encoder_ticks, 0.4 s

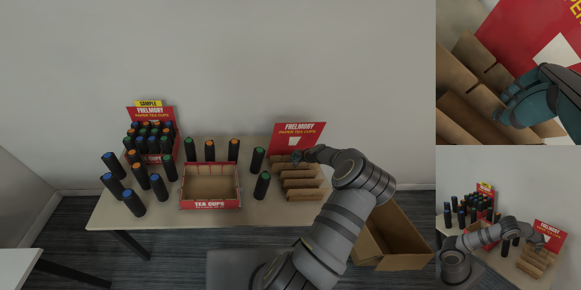R joints 47 56 22 80 16 18 -54, 572 -240 842, 0 1 -100, 100 1 0, 9, tips 13 29 105, 18 51 106, 4 51 105. Torso joints 567. Base. Camera 21 156 1541, 70 -1 -71, -2 -100 0
2583,2682,2296,2957,2231,2248,1439,9,13,29,105,18,51,106,4,51,105,567,0,0,2048

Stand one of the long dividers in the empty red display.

2585,2699,2300,2952,2230,2237,1432,0,13,37,105,18,41,106,3,41,106,567,0,0,2048
